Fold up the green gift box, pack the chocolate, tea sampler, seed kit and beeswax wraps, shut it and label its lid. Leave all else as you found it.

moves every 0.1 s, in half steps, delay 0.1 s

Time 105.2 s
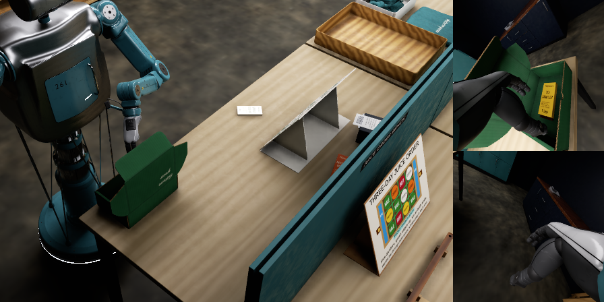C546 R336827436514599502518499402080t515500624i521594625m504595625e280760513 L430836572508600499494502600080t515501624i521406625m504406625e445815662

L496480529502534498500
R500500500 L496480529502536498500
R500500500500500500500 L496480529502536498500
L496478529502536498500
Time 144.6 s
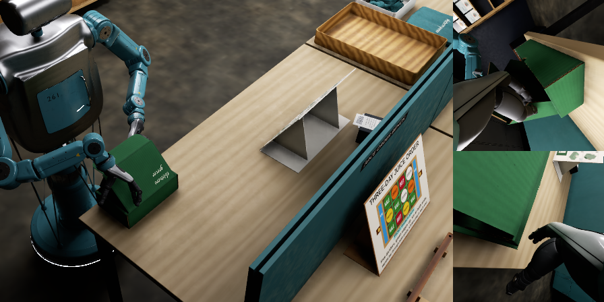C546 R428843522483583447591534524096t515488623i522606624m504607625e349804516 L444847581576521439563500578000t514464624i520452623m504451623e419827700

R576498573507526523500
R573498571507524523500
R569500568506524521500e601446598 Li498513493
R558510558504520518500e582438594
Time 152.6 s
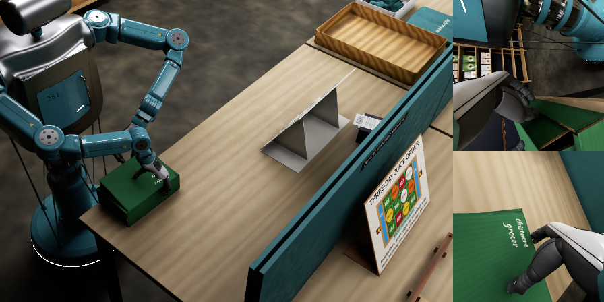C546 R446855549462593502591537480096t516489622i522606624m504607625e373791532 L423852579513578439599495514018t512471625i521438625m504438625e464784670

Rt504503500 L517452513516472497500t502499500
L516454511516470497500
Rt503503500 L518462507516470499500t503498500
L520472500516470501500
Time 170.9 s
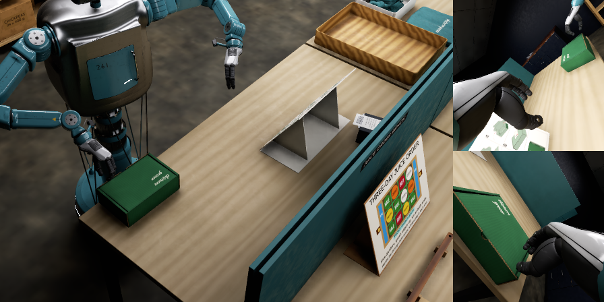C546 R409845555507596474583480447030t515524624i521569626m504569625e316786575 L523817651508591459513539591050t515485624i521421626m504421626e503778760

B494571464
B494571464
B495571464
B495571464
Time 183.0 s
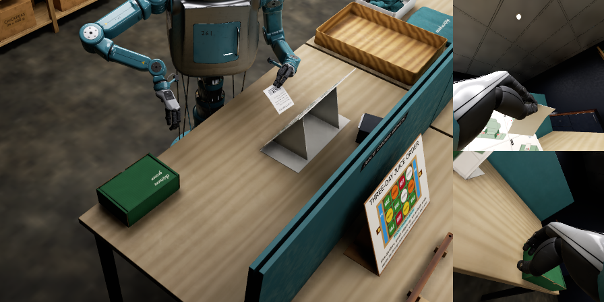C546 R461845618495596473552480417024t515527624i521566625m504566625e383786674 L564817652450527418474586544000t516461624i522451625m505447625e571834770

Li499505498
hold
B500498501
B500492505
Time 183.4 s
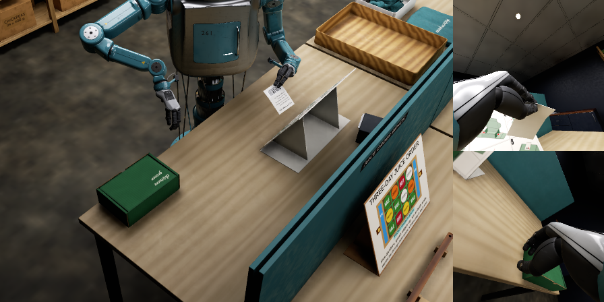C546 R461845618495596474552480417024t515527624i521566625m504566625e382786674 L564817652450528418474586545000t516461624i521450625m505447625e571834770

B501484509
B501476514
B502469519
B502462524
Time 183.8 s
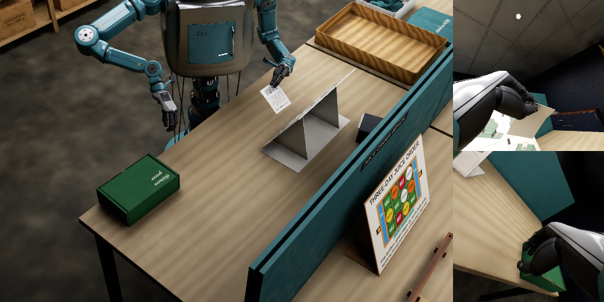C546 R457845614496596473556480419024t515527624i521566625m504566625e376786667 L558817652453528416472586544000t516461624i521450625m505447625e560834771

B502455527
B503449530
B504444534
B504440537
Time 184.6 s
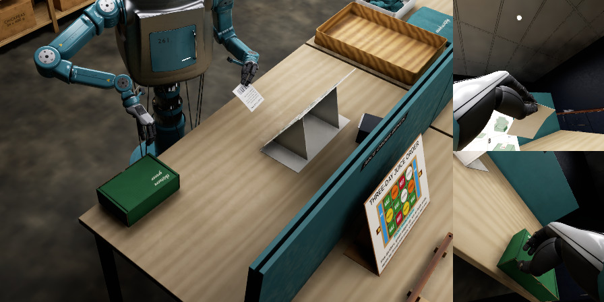C546 R436845592502596473572480433024t515527624i521566625m504566625e346786626 L527817652473528408463586537000t516461624i521450625m505447625e502834768

B505432541
B505433540
B505436539
B504439538
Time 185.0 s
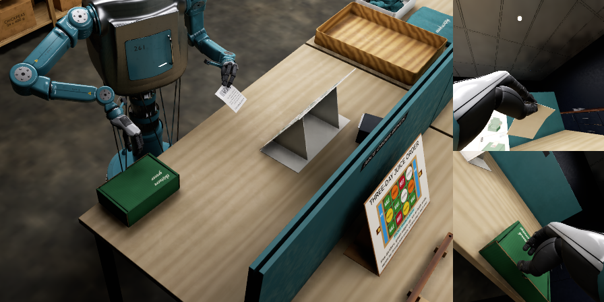C546 R426845578506596474580480443024t515527624i521566625m504566625e333786599 L509817648485528405459586532000t516461624i521450625m505447625e470834760

B504443535
B503447532
B503453529
B502459525
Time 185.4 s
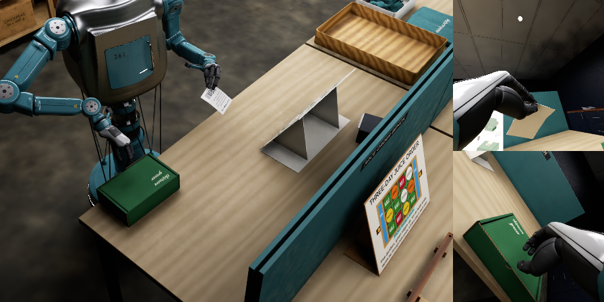C546 R420845565509596475585480452024t515527624i521566625m504566625e325786577 L495817643495528404456586527000t516461624i521450625m505447625e445834751

B502466521
B501474516
B501482511
B501489507
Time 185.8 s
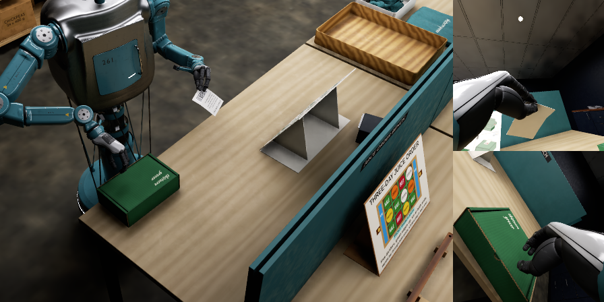C546 R417845558510596475588480456024t515527624i521566625m504566625e321786566 L488817640500528404455586525000t516461624i521450625m505447625e433834746

hold
hold
hold
hold
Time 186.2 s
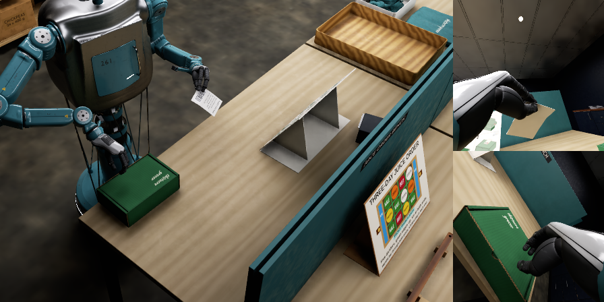C546 R418845558510596475588480457024t515527624i521566625m504566625e321786565 L488817641500528404454586525000t516461624i521450625m505447625e432834745

hold
Li499507497m499500500 B500499500
B500492502
B501481504
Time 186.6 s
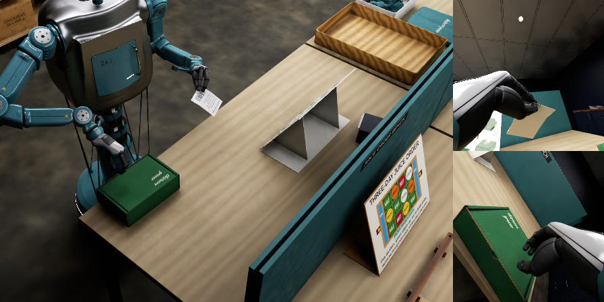C546 R417845558510596475588480457024t515527624i521566625m504566625e321786564 L488818640500528404454586524000t516461624i521451625m504446625e431834744

B502469507
B503459509
B503451511
B503445512
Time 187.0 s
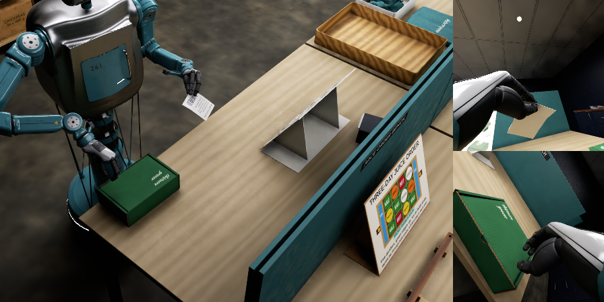C546 R408845546511596475589480459024t515527624i521566625m504566625e312786550 L476817631503528404454586523000t516461624i521451625m504446625e417834733

B504440513
B504437514
B504437514
B504439514
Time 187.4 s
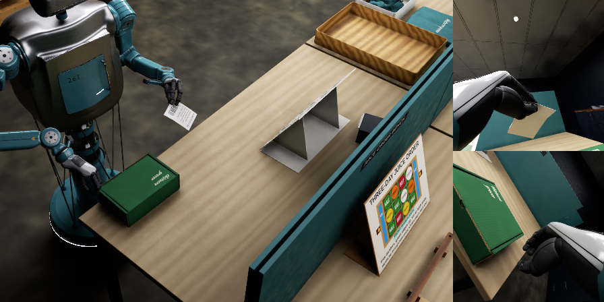C546 R394845527512596476591480463024t515527624i521566625m504566625e298786527 L459817614507528404453586521000t516461624i521451625m504446625e395834715

B504443513
B503450511
B502458509
B502467508
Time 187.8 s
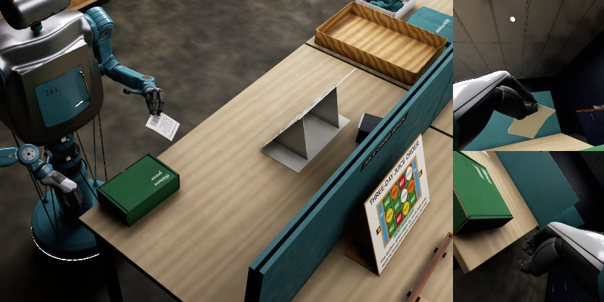C546 R383845511513596476592480466024t515527624i521566625m504566625e287786508 L445817601510528405452586520000t516461624i521451625m504446625e378834699

B502478505
B501489502
hold
hold
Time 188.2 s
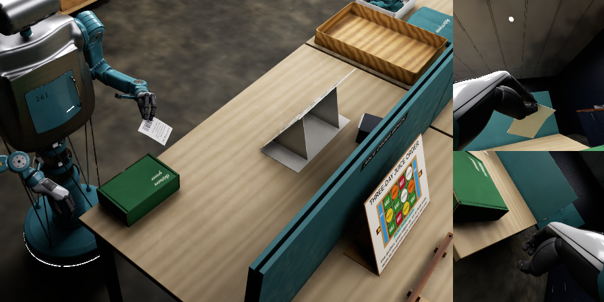C546 R381845507513596476592480467024t515527624i521566625m504566625e285786502 L441817597511528405452586519000t516461624i521451625m504446625e373834694

hold
hold
hold
hold
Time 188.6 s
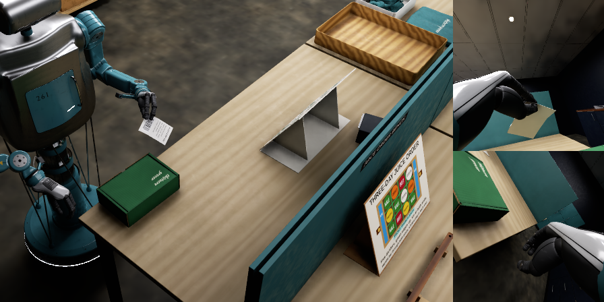C546 R381845507513596476592480467024t515527624i521566625m504566625e285786502 L441817597511528405452586519000t516461624i521451625m504446625e373834695

R502500502500498500500 L499502494498502500500
R518500507501486504500 L491518463495512505500
R533498514503472505500 L484534430489524508500e539522460
R540498518504466507500 L483542414488528511500e548524446
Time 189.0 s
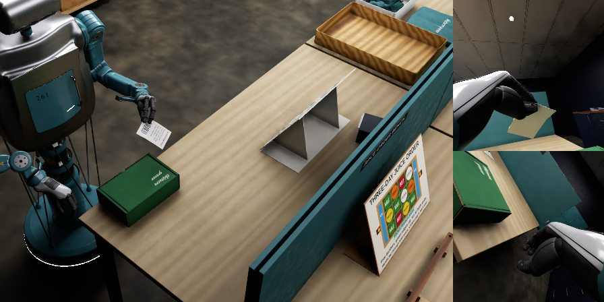C546 R384845509513597479596482477024t515527624i521566625m504566625e287785502 L439821589502524403451585520000t516461624i521451625m504446625e377837689

R540498518504464507500 L481544414488528511500e542524433
R538498519504464507500 L479542414488530511500t502492497m501502499
R538496519504466507500 L479542413488530511500t502491497i499508497
R540496517504466507500 L480542412488530511500
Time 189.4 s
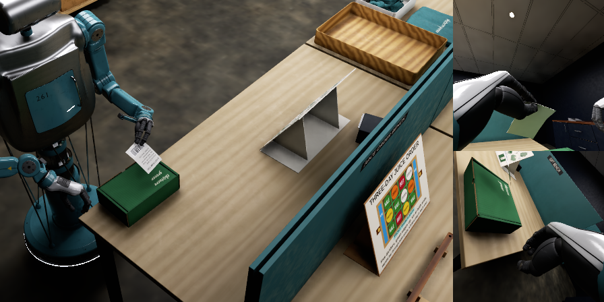C546 R393844513512598484599488502024t515527624i521566625m504566625e295783499 L434830570479513403449583522000t516461624i521451625m504446625e385841673

R538498517504464507500 L482540418490528510500
R538498517504464507500 L488524449495516505500
R538498517504466507500 L495508485498506502500
R538496519504466507500 Lt502492498i499507497m500502500
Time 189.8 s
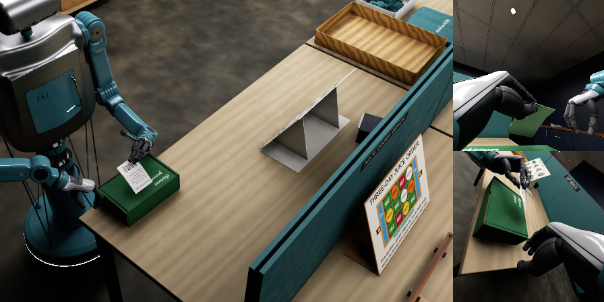C546 R401844517510599490596493528024t515527624i521566625m504566625e306778498 L430835559466506406448582525000t516461624i521451625m505446625e390842661

R538498519504464507500e556484503 Lt502494498i499506497m500501500
R538498519504464507500e558492507 L502502500i499506498
R540498518503466505500e557502511
R540498518504464507500
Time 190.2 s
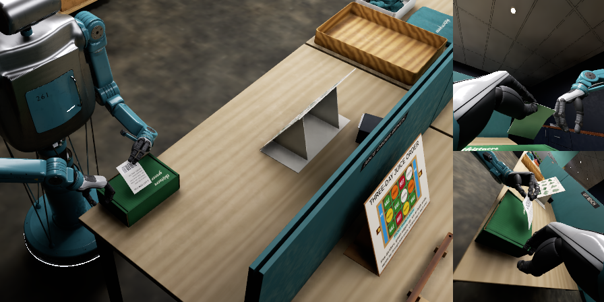C546 R410843521507600494586497552024t515527624i521566625m504566625e319777500 L430835559465507406448582525000t516461624i521451625m505447626e390842661

R540498518504464507500
R541498520504464507500 L500500500
R539498521501468506500
R523498514501480504500
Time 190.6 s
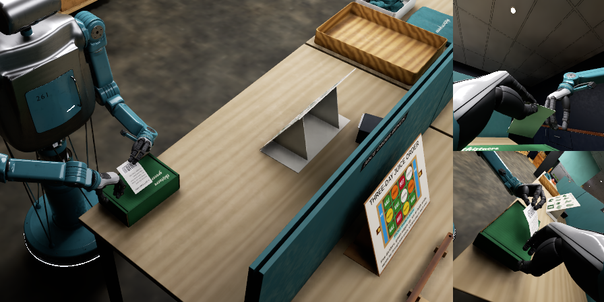C546 R419843525502600498569500572024t515527624i521566625m504566625e333780505 L430835559466507406448582525000t516462624i521451625m505447626e390842661

hold
hold
hold
hold
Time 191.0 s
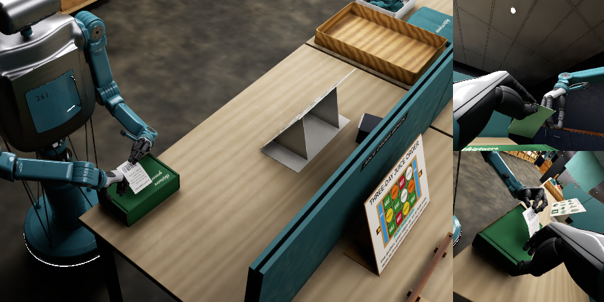C546 R419843526502600498567500574024t515527624i521566625m504566625e335780506 L430835559466507406448582525000t516462624i521451625m505447626e390842661

hold
R500500500
hold
L502500502
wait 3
R511504516 L505510493503494516500
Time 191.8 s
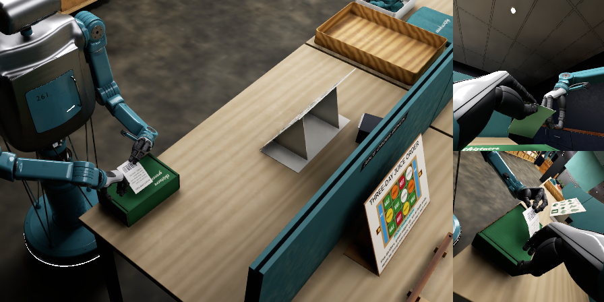C546 R419843526502600498567500574024t515527624i521566625m504566625e335780506 L431835559466507406448582525000t516462624i521451625m505447626e390842661

R523508532 L508520490506490529500
R526514538 L507526493509490535500
R525516536 L502528498513492532500e479502516
R522518538 L495532503518494529500e488500533
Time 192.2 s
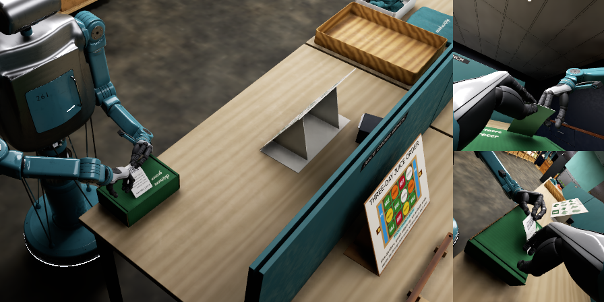C546 R425845533502600498567500574024t515527624i521566625m504566625e341782509 L432840558470506405429566526000t516462624i521451625m505447626e385842661

R520522539 L490536510522496526500
R520524537 L488536513521500524500
R517524533e522508516 L488530511521500522500
R510526520e513508512 L493518505513500514500
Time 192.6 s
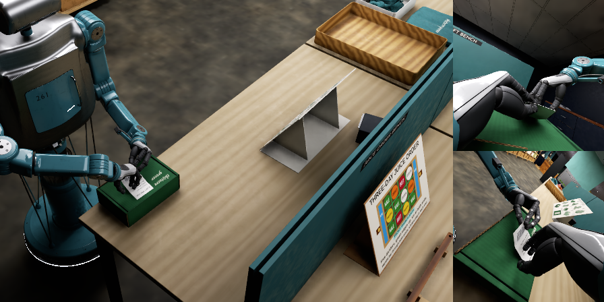C546 R429850541502600498567500574024t515527624i521566625m504566625e346784513 L430848560470515406418547534000t516462624i521451625m505447626e386841671

R504526507e506512509 L496506503
R498524500
R498520500
R496518499 Lt504491497m500503498
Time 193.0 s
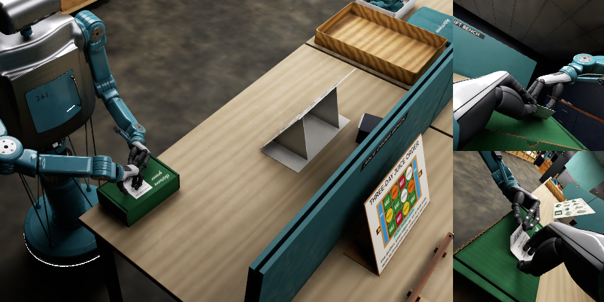C546 R430853542503600499567499574023t515527624i521564624m504566625e347786514 L429849560470517406417544535000t514462624i521451625m505447625e386841671

R495516497 Lt505490497i500506497
Ri500503501 Lt505489497
Ri500502501
Lt504492497i499505498
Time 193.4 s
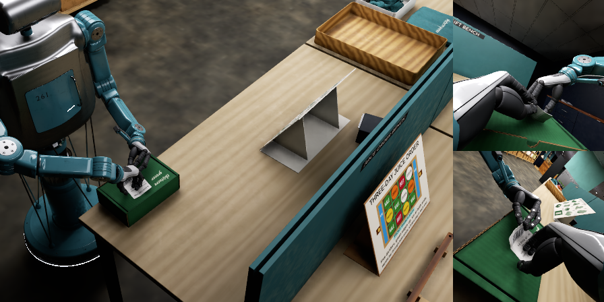C546 R429854542503600499567499574024t515527624i521566625m504566625e346787514 L429849560470516406417544535000t515461624i522452625m504447625e386841671

Rm500501500 Lt501498499i499502500m500501500
Ri499502501 Lt500501500i499500500m500499500
Lt500502500i500499500
Ri499502502 Lt501502500i500498500m500498500
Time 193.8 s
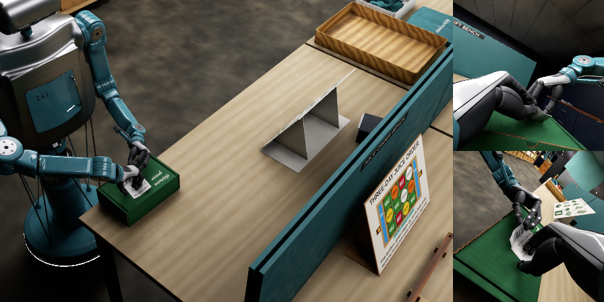C546 R429854542503600499567499574024t515527624i521566625m504566625e346787514 L429848560469516406417545535000t513463624i521451625m504446625e386841671

Rm500501501 L502500500t501502500i501497500m500497500
Lt502505500i500492500m500494500
Lt503507500i500488500m500493500
Ri501503500 Lt503507500i500490501
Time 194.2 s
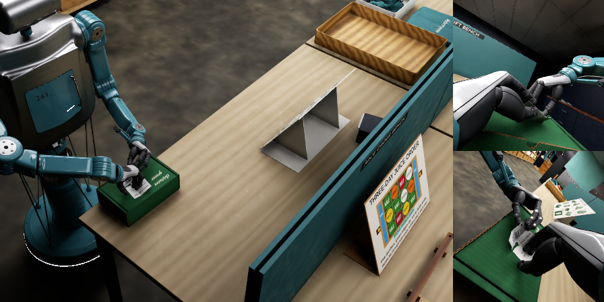C546 R429854542503600499567499574024t515527624i520565626m504567626e346787514 L429848560469516406417545535011t513469624i521444625m504441625e386841671

Rm500499500 Lt503505500
Ri501504500 Lt504503500
L500498502i500499500
Rm500501500 L498496502
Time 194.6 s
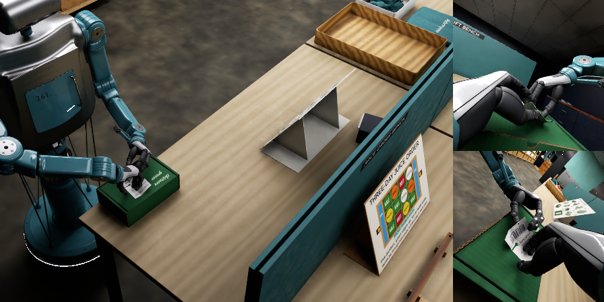C546 R429854542503600499567499574024t515527624i521566625m504566625e346787514 L429848560470516406417545534021t514474624i521438626m504438625e386841671

L496490503t503499500
L495482505t502498500
L493480507t499498500i500501500
L491478508t499494499i500504499m500501500
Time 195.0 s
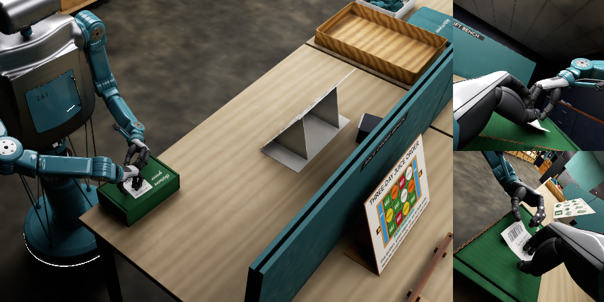C546 R429854542503600499567499574024t515527624i521566625m504566625e346787514 L428845561469516406417545535019t516472624i521438625m504438625e387841674

L486474513t499496500i500499500m500499500
L483474516i500501499m500501500
L490484510t499500501i500498501m500499501
L498494502t500499500i500501500m500501500
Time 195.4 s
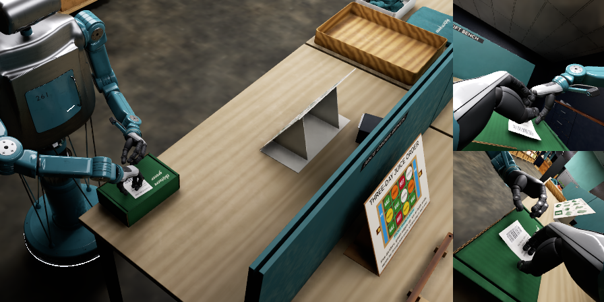C546 R429854542503600499567499574025t515527624i521566625m504566625e346787514 L425840564470516406417545535015t515469624i521439625m504438625e387840679

Lt499500500i500499500m500499500
Li500499500
R498510500496500503500 L505498503
R501508504488500511500 L525486522
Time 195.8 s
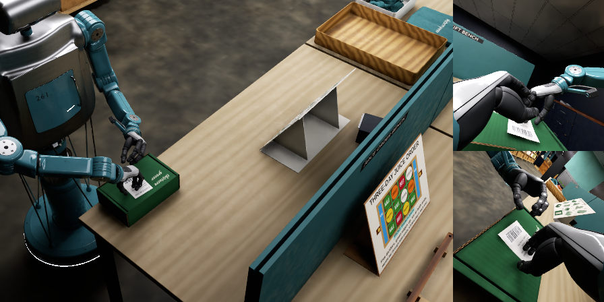C546 R429854542502600498567500574024t515527624i521566625m504566625e347787514 L425840564469516406417545535016t515469624i521438625m504438625e387840680

R507504505478500521500 L545474542
R518504498478500521500i500503501 L555468550
R527504491484500513500 L555466552e549476549
R521504494489500508500 L555466550e546472548
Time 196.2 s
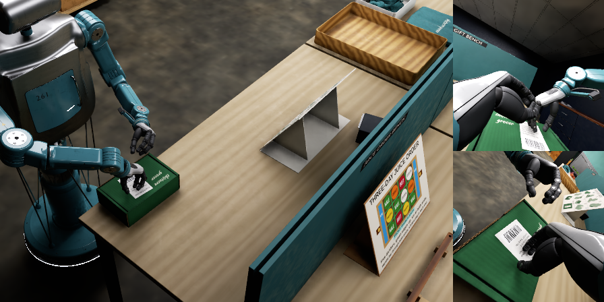C546 R432853542490599486566517573023t515527624i521565625m504566625e356782521 L436833574469516406417545535016t515469624i521438625m504437625e396836689

R507504503493500505500i499505501 L555466550e539472543
R485506517i499506501 L555466550
R467506531 L550468547
R456508537i500506501e478484474 L530480529
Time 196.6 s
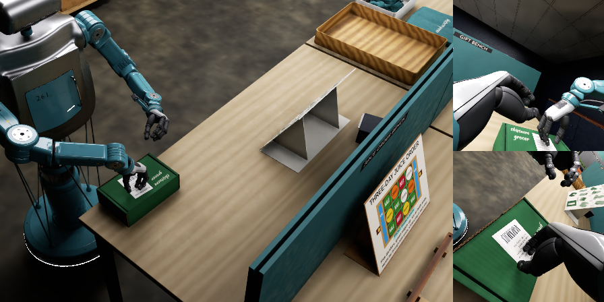C546 R430853545489598483566520572024t515527624i520565625m504566625e355781520 L448826585469516406418545535016t515469624i521438625m504437625e404830698

R454508538i501506501
R452506538 L502500500
R456502533
R464480513504500499500
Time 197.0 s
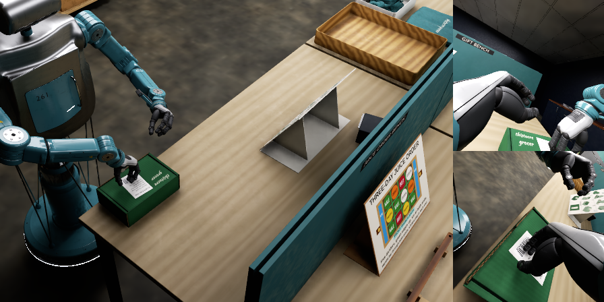C546 R421853553489598483566520572025t515527624i521568625m504567625e351777516 L449825586469516406417545535016t515469624i521438625m504437625e405829699

R473454489507500495500i501503501
R471436459512500489500i500498500
R463434438516498489500i500496499e418480449
R460434424516498487500i500496499e411484452
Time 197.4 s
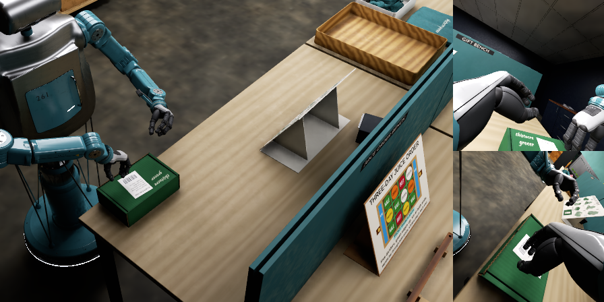C546 R415842546496599491567510574026t515527624i521569626m504567625e338773506 L449825586469516406417545535016t515469624i521438625m504437625e405829699

R463438428516500487500e419492463
R477464456511500492500
Ri500499500
R500500500
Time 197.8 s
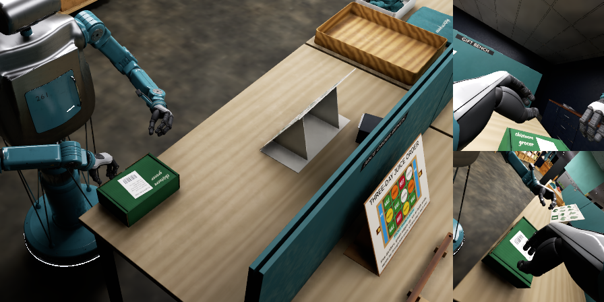C546 R410833536503600498567499574025t515527624i521567625m504567625e327772501 L449825586469516406417545535016t515469624i521438625m504437625e405829699

hold
hold
hold
hold
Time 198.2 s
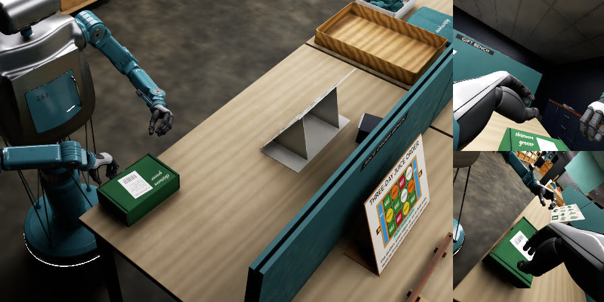C546 R410833536502600498567500574025t515527624i521566625m504567625e327772501 L449825586469516406417545535016t515469624i521438625m504437625e405829699

hold
hold
hold
hold
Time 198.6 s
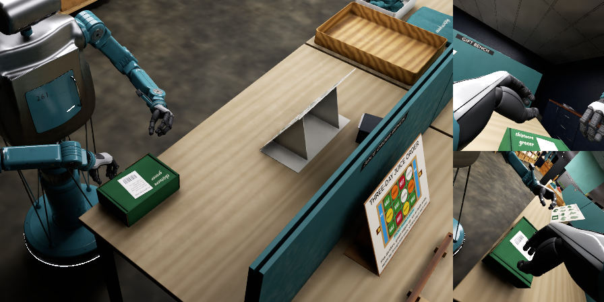C546 R410833536502600498567500574025t515527624i521566625m504567625e327772501 L449825586469516406417545535016t515469624i521438625m504437625e405829699

hold
hold
hold
hold
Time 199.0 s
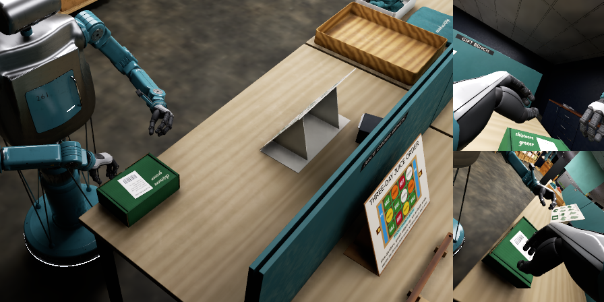C546 R410833536502600498567500574025t515527624i521566625m504567625e327772501 L449825586469516406417545535016t515469624i521438625m504437625e405829699

done
